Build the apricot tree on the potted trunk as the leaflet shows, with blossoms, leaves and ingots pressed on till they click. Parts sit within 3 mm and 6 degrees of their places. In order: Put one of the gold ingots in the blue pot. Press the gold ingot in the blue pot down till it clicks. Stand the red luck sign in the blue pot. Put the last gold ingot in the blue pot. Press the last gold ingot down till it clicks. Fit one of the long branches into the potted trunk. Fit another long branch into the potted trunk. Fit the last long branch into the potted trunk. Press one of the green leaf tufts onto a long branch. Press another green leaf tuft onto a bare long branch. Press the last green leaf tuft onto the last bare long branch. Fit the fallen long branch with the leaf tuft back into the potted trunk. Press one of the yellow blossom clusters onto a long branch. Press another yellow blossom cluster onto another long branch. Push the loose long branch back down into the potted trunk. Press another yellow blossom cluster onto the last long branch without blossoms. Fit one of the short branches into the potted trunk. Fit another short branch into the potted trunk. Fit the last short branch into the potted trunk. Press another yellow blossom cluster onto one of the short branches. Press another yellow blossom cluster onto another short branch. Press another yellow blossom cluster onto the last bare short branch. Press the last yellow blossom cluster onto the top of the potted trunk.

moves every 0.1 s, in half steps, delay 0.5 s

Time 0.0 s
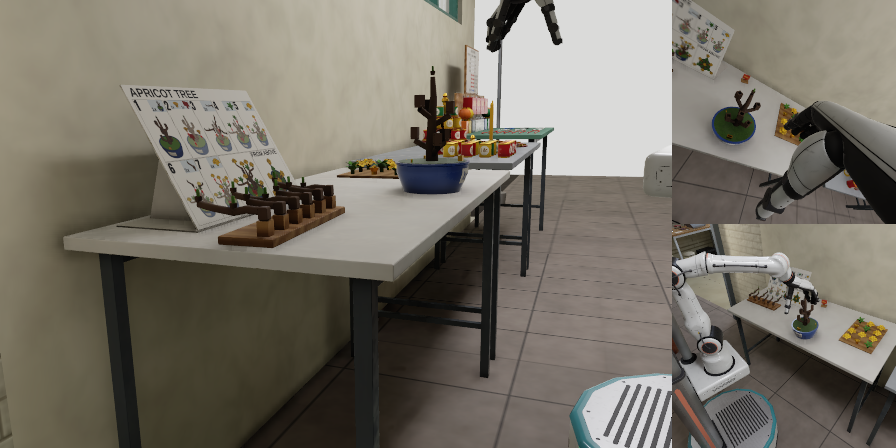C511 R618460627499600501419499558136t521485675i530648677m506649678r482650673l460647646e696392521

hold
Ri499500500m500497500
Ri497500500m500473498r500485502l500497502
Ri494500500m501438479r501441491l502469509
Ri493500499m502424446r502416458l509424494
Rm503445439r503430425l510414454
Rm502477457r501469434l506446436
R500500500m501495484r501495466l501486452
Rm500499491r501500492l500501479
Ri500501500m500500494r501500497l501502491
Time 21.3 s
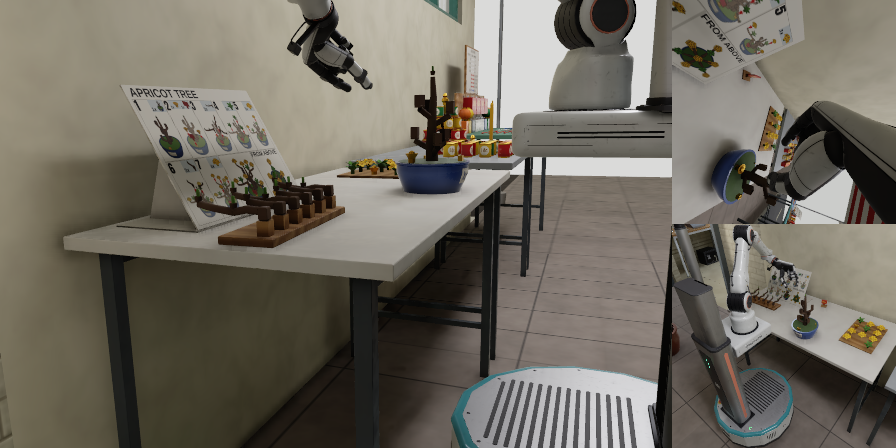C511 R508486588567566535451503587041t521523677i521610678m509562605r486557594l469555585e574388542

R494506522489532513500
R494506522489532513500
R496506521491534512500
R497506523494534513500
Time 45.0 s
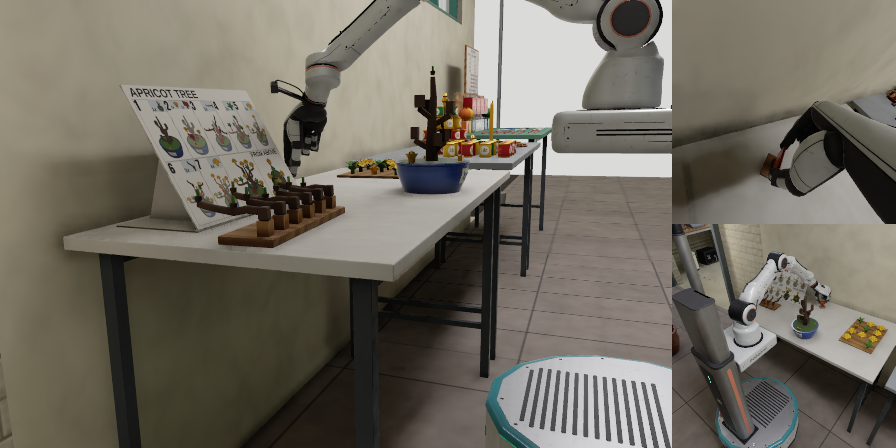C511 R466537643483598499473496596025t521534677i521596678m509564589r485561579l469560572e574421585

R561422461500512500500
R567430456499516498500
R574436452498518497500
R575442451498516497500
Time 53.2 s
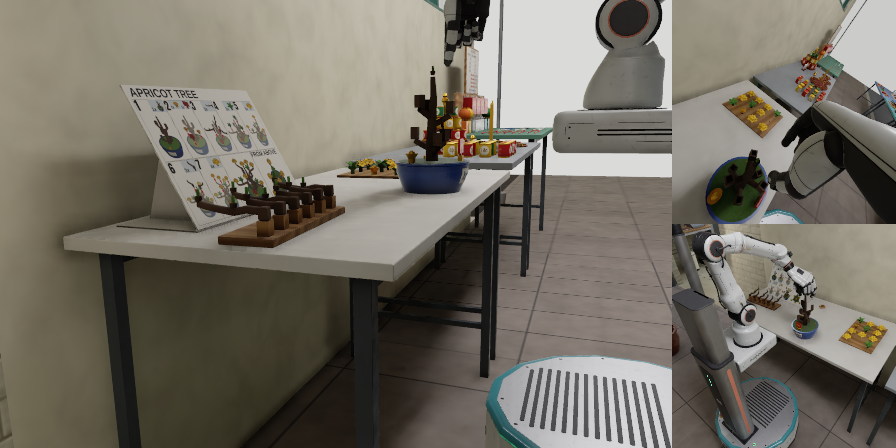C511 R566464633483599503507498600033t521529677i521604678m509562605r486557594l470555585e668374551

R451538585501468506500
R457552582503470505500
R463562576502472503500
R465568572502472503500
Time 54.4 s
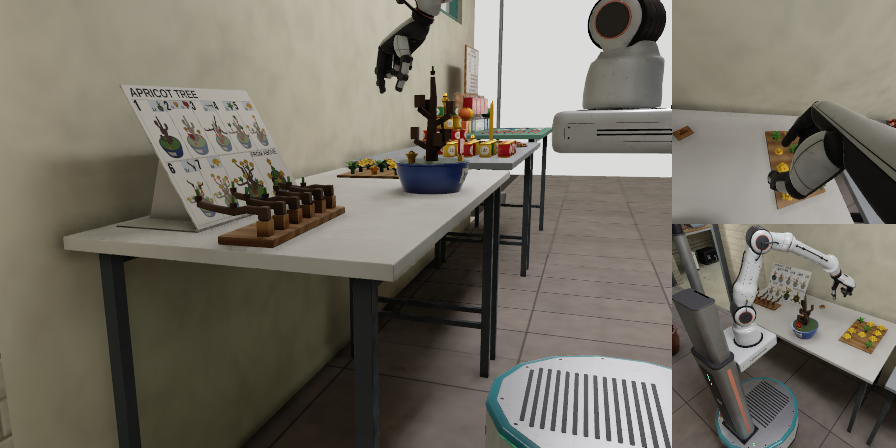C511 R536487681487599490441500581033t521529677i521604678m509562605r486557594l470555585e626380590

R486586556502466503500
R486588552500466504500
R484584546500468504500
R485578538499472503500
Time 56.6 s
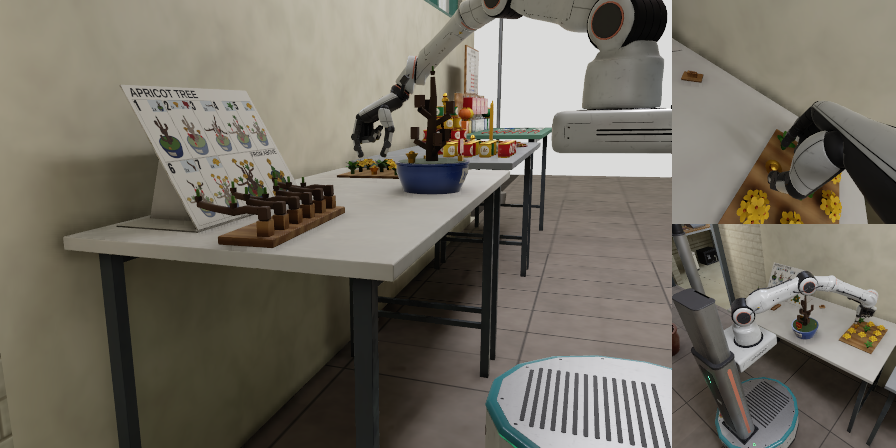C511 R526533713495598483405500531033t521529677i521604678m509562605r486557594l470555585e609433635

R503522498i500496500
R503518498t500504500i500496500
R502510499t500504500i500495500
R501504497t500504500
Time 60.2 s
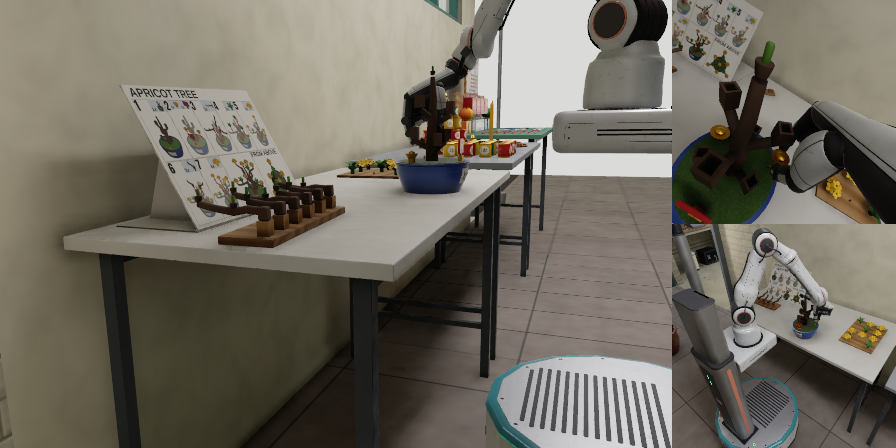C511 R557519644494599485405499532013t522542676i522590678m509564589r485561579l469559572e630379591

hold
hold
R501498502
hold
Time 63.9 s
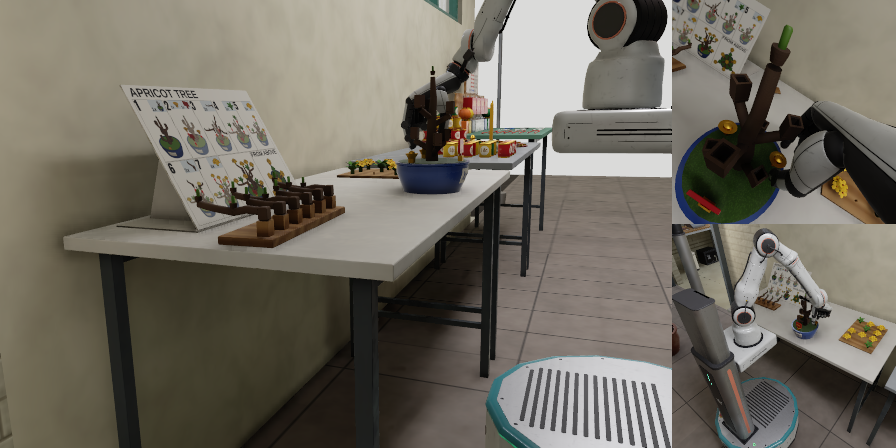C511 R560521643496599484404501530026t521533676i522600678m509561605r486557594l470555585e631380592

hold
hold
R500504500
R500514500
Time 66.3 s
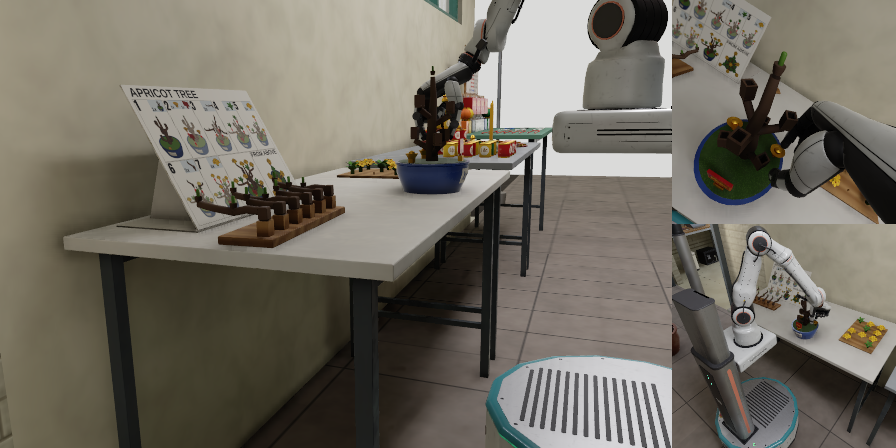C511 R565514644496599484404501529026t521533676i521600678m509561605r486557594l470555585e635377587

hold
hold
hold
Ri500501500
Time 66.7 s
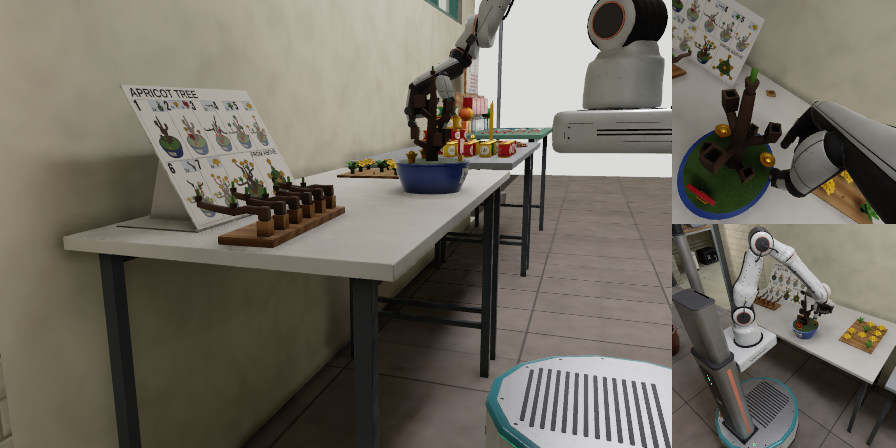C511 R559514647496598483404502529026t521533676i521600678m509561605r486557594l470555585e631379591

Rt500495501i501507501m499500506
Rt500480503i501521503m498507531
Rt500467502i504535501m497537560
Rt500459498i510538498m498571563
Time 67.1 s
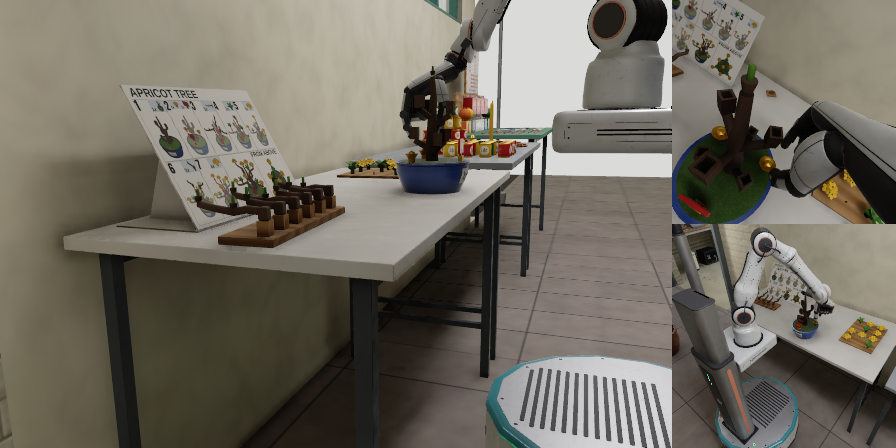C511 R558515647496599483404501529026t521533676i521600678m509561605r486557594l470555585e631379591

Rt500470496i508524497m501578538
Ri508512497m503543510
Rm503522500
Ri502503499m501508499
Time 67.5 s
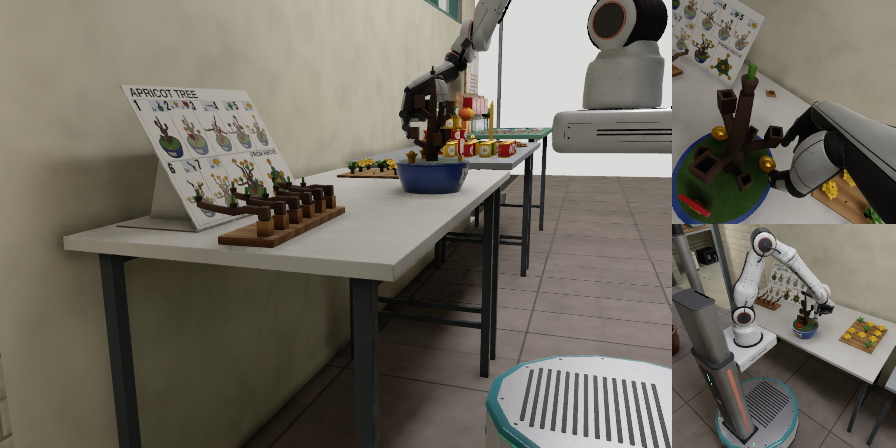C511 R558515647496599483404501529047t521521679i522615681m508563627r486557594l470555585e631379591

hold
hold
hold
hold
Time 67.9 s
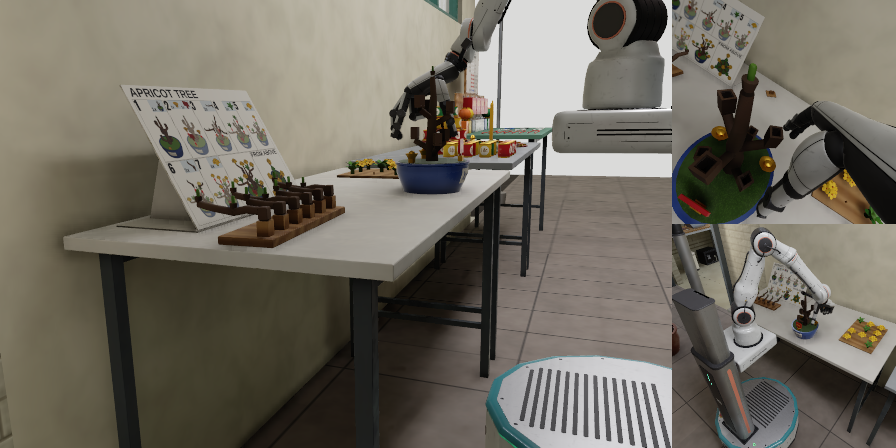C511 R558515647496599483404501529136t521485675i532645678m508641678r486557594l470555585e631379591

hold
hold
hold
hold
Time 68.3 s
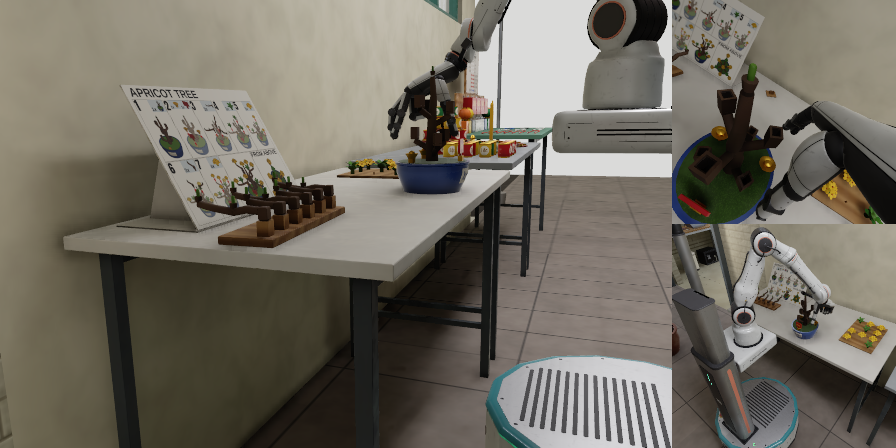C511 R558515647496599483404501529136t521484675i533646678m509649678r486557594l470555585e631379591

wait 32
R493492508500496500500t500507501i500498500m500497500
R484486516500490500500t500513501i500493500m500491500
R465476520502482499500t500515501i500490500m500488500
R443470516503474501500t500513500m500488500
R420468501504468500500t500513500i501492499m500488500
R405470482504466500500t500513500i501490499m500488500
R401474464503468501500t500514500i500489500m500488500
R405480450502470503500t500512500i500488500m500488500
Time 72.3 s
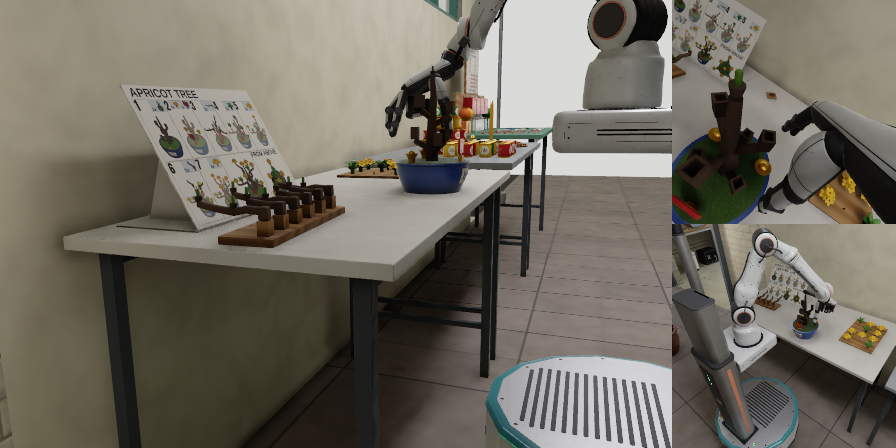C511 R553513650497599484402501522121t521497677i533637679m509640678r486557594l470555585e629381594

R415486435502472503500t500510500i500487500m500488500
R424488426504474503500t500509500i500488500m500488500
R434490415502476503500t500508500i500488500m500488500
R445492407502476503500t500508500i500488500m500488500
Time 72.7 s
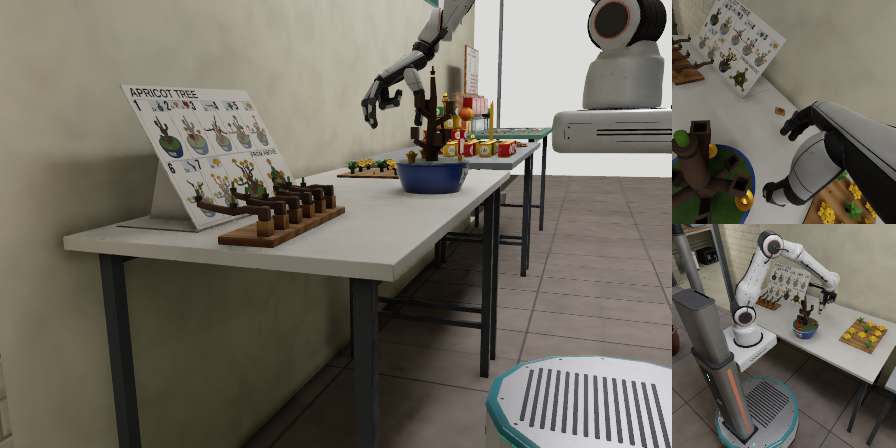C511 R531506646503599487400502494087t521515677i534624678m509623678r486557594l470555585e620385596

R458494402502478503500t500508500i500488500m500488500
R466494395500480504500t500509500i500494500m500490500
R471494395500482504500t500502500i500495500m500495500
R473492396499484503500t500503500i500497500m500498500
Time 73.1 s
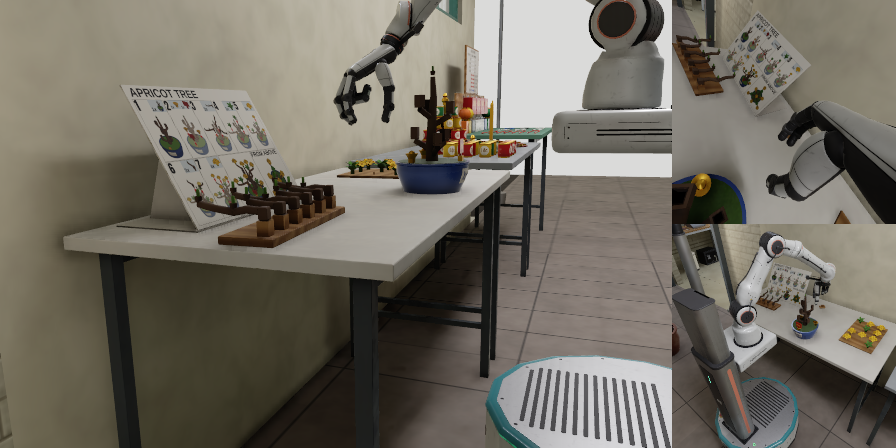C511 R516504631505599489403502476063t521526677i534610678m509610678r486557594l470555585e612387593

R470488398499484503500i500498500m500499500
R465488401499484503500t501512498i499495499m500494499r500500497l500501498
R457488400499486503500t500501500i500499500m501500500r501500500l500501500
R455486404500488500500t501508498i500495499m500497499r500500498l500500499
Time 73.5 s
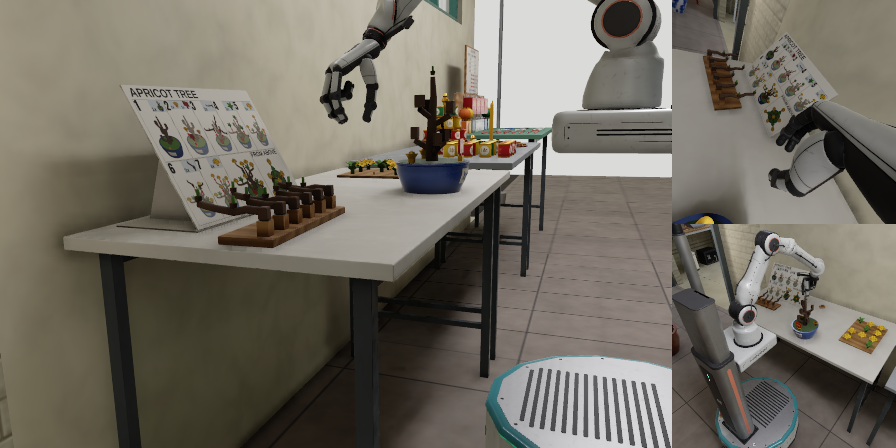C511 R507503606505600492409501459042t521534677i534598678m509597678r486557594l470555585e608386586

R450486404501486502500t500496501i500502501m500503501r500500502l500500501
R450490407499486503500
R451494406499488503500
R453498405499488503500i500501500
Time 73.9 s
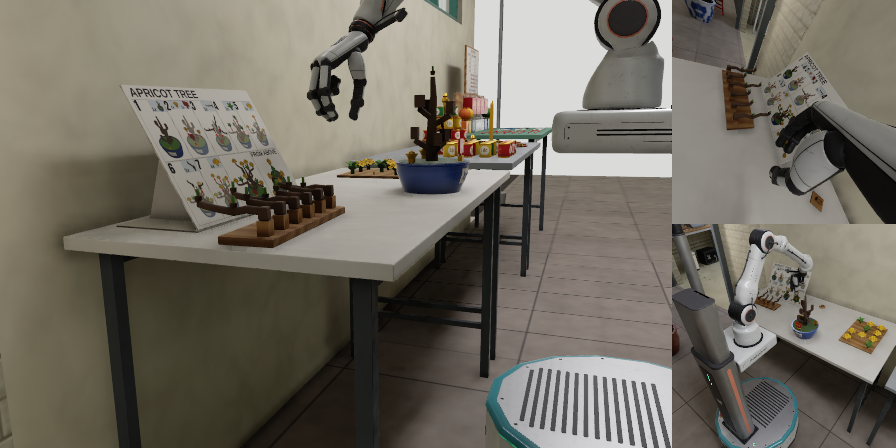C511 R499501586505600494414501450031t522541676i533594678m509593677r486557592l470556583e605386578

R454500406499488503500
R455504404499488503500
R459510403497490504500
R461516403498490505500
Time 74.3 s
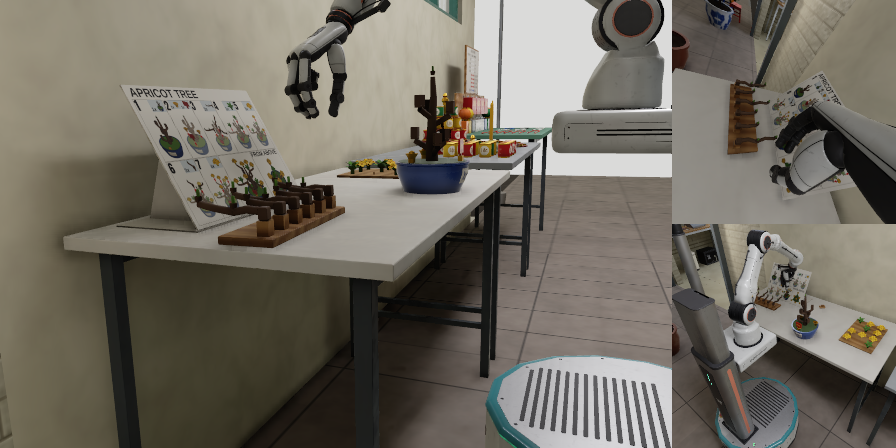C511 R488499565506600495419502441037t522538677i533596678m509596678r486557594l469556584e598389572

R463520402500490504500
R467522404499490503500
R471526404497490504500
R470530402498490505500
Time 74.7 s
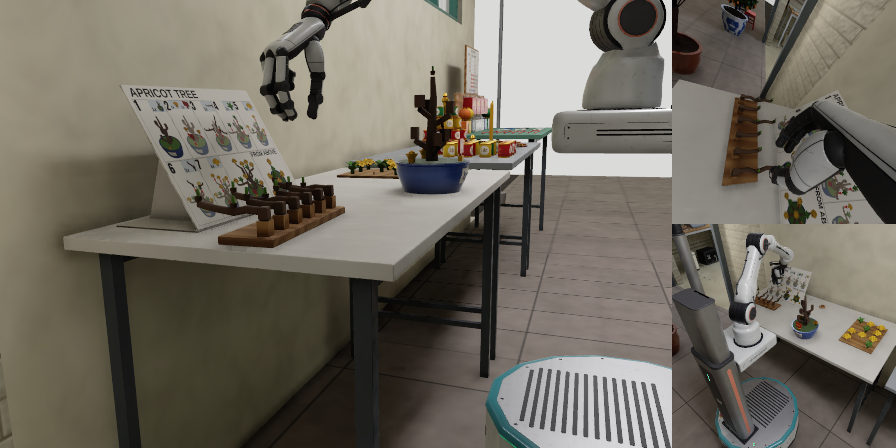C511 R478500543506600496425502434037t522537677i533596678m509596678r486557594l469556584e590395565

R471532404500490504500
R475534406499490503500
R476540404497490504500
R476542408498492505500
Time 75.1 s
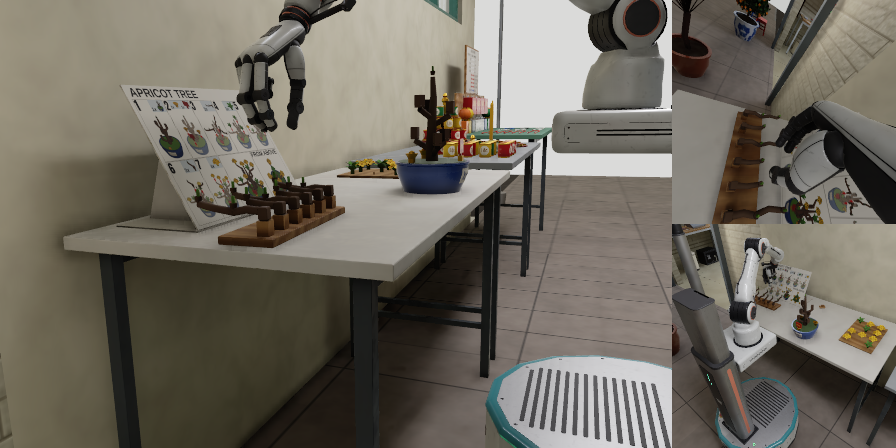C511 R470506521505600497431501428037t522537677i533596678m509596678r486557594l469556584e582403557

R476546413497492504500
R479548422499490503500
R486542446
R493530472497496504500
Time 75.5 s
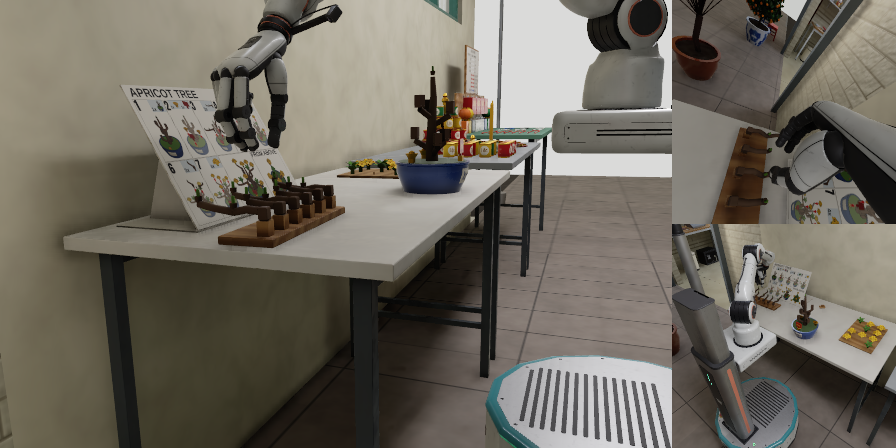C511 R463515496505600498438501422037t522537677i533596678m509596678r486557594l469556584e574416547

R497512490
hold
hold
R502498503
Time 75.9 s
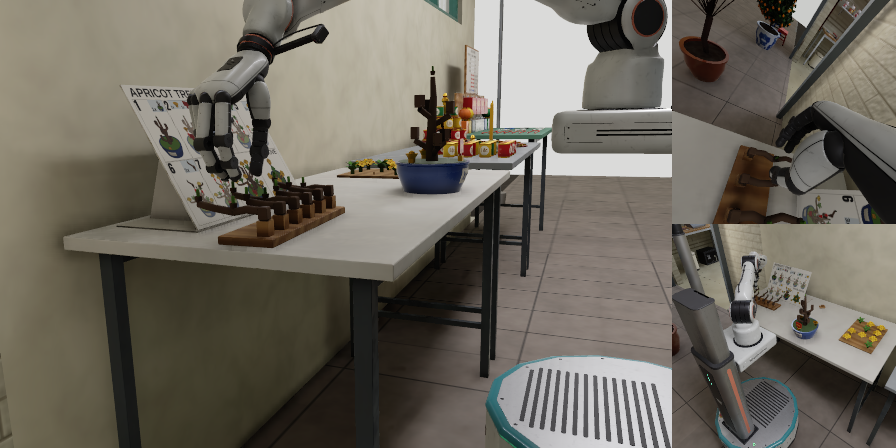C511 R459524482505600499442502418037t522537677i533596678m509596678r486557594l469556584e568433539

hold
hold
R502496503
hold
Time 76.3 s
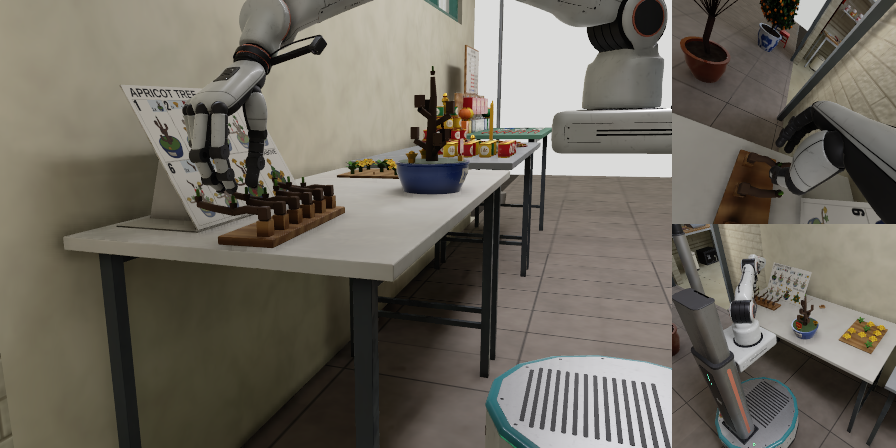C511 R459526480503600498443500418037t522537677i533596678m509596678r486557594l469556584e567435538

R504496503
hold
hold
R503498501
R502508499t500505500i500494500m500494500
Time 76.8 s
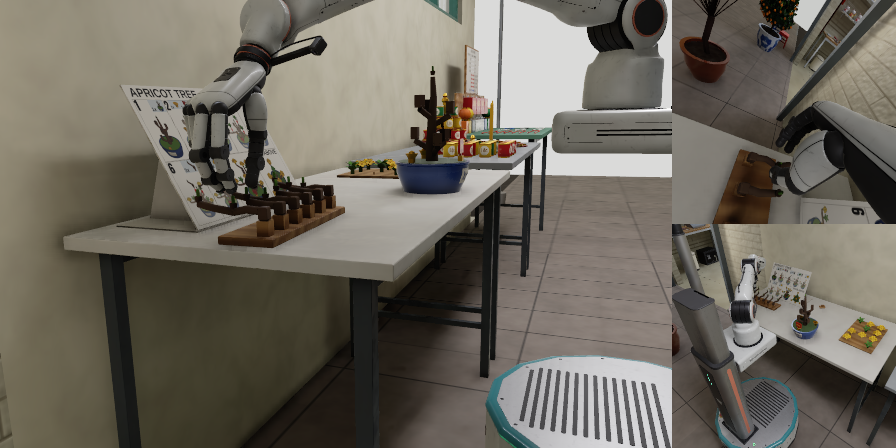C511 R459526481503600498443500418037t522537677i533596678m509596678r486557594l469556584e567434539

R502526499500502500500
R501538497t500505500i500494500m500494500
R501536497499502498500t500504500i500494500m500494500
R502526499t500504500i500494500m500494500
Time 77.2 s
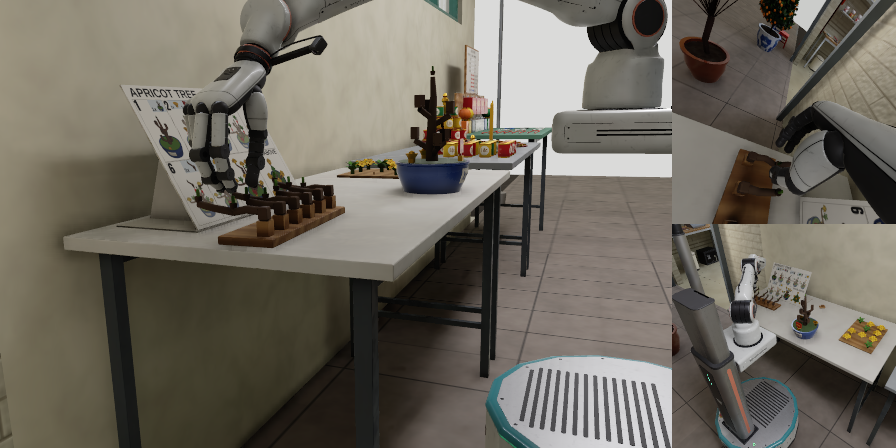C511 R459526481503600498443500418037t522537677i533596678m509596678r486557594l469556584e567434539

R501520502t500504500i500494500m500494500
R501514502t499504500i500494500m500494500
R503510501t499504500i500494500m500494500
Rt500505500i500493500m500494500
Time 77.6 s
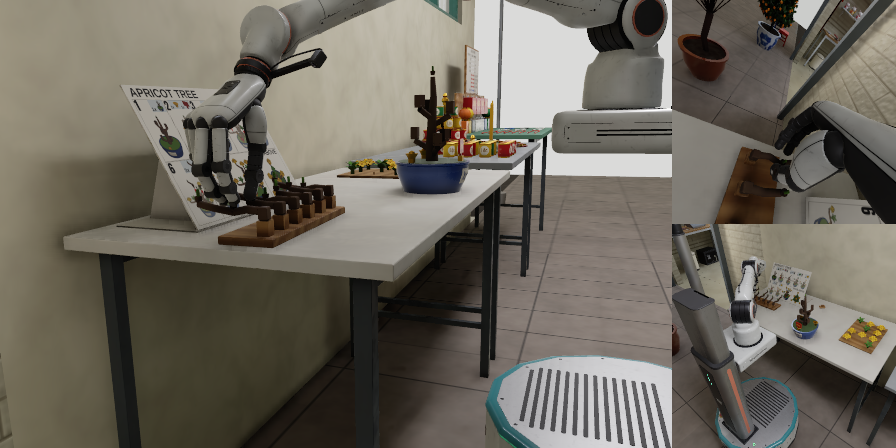C511 R458534480504600498442501419024t522543677i533589678m509588678r486557594l469556584e566439538

Rt500501500i500493499m500499499
Rt500503499i500498499m500497498
Rt501508497i499497498m500496497r500500498l501500498
R504498503t501513496i499495498m499494498r500500496l501501496
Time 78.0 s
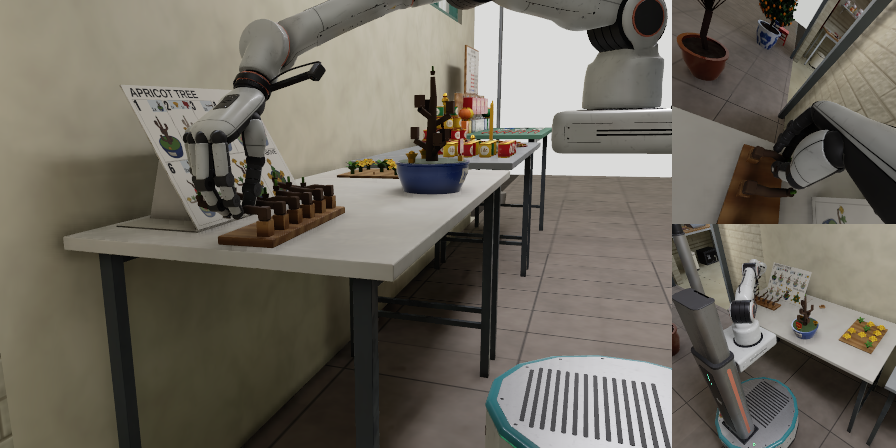C511 R458538480505600498442501419012t521548677i533581679m509581679r486557594l469556584e566442538

Rt501514496i499494498m499493498r500500496
Ri499493498r500500496l501501496
R503488501t502521493i497490496m500490495r500500496l501501497
R503472501t503531488i496485493m499485492r500500496l500501497
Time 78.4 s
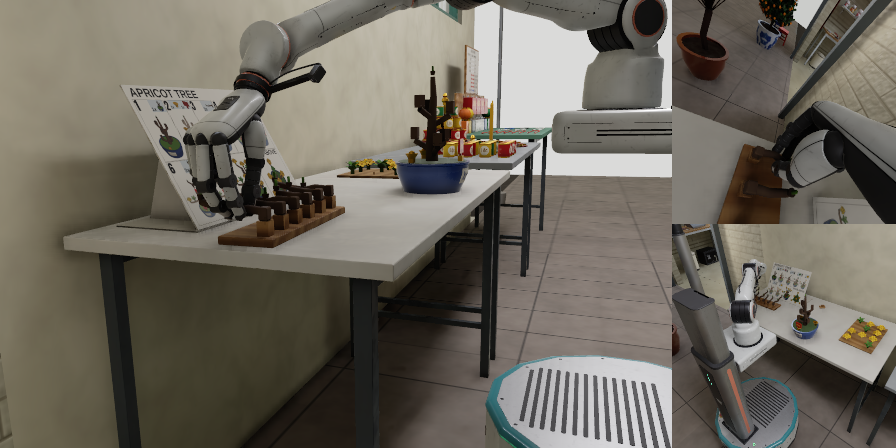C511 R458538480504600498442501419009t521548677i534578678m509579678r486557594l470556584e566442538

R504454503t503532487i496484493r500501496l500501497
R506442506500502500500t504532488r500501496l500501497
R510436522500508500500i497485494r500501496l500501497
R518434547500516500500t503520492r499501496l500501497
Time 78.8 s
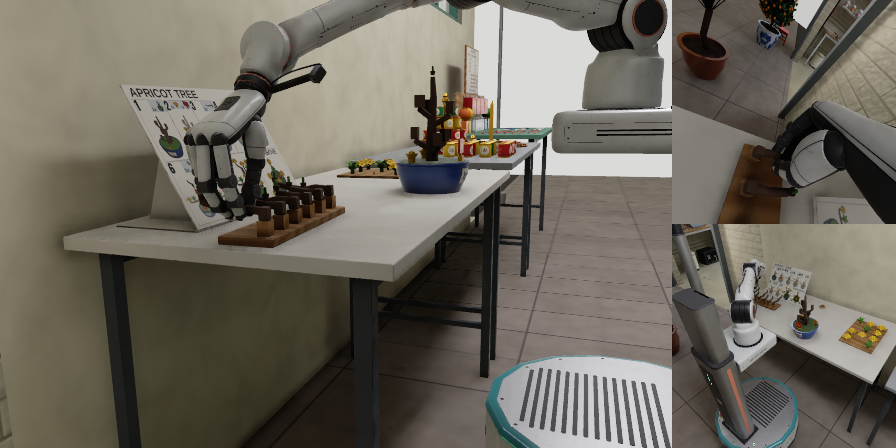C511 R458537480504600498442501419008t521549676i534578678m509578678r486557588l470557579e566441538

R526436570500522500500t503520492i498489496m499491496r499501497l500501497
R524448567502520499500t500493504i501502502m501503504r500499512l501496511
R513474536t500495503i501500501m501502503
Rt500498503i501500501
